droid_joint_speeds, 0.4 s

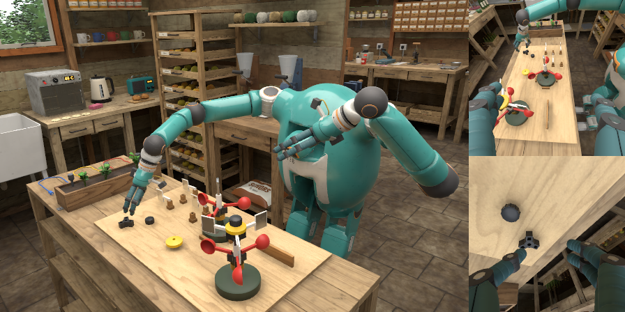R joints 81 55 -70 67 66 -73 -4, 658 -346 114, 35 -21 -91, 76 63 15, 60, tips 0 -39 146, 12 37 147, -12 38 147. L joints 59 60 -4 105 -66 93 -125, 428 171 383, 7 -78 -62, -99 0 -11, 126, tips 0 75 145, 12 -74 147, -12 -74 147. Torso joints 478. Base. Camera 1181 685 715, -66 -66 -36, -70 72 -3

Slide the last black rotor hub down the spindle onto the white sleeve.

[-0.21, 0.18, -0.12, -0.03, -0.11, 0.48, -0.84, 0.52, 0.000, 0.000, 0.000, 0.000, 0.000, 0.000, 0.000, 0.000, 0.000, 0.00, 0.00, 0.00, -0.01, 0.00, 0.00, -0.01, 0.00, 0.000, 0.000, 0.000, 0.000, 0.000, 0.000, 0.000, 0.000, 0.000, 0.001, 0.000, 0.000, 0.000]
